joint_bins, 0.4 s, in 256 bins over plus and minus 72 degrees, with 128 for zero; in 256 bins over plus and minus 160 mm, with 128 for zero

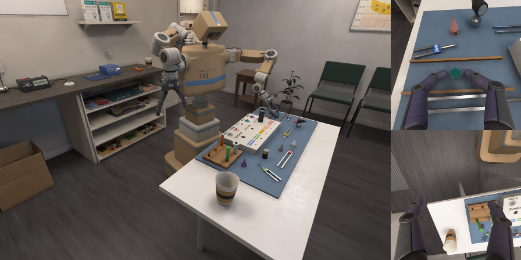R joints 139 14 124 67 65 57 99, 417 -527 252, 0 0 -100, 0 100 0, 126, tips 0 -74 146, 0 74 147. L joints 99 32 -125 111 -58 -51 -91, 506 290 29, 68 16 -71, 23 -97 0, 33, tips 0 25 146, 0 -24 147. Torso joints 383. Base. Camera 1163 -999 634, -67 56 -49, 63 78 2

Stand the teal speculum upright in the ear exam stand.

128 128 128 128 128 128 128 255 128 128 128 128 128 128 127 128 128 127 130 128 125 66 128 128 128 128 128 128 128 128 128 128
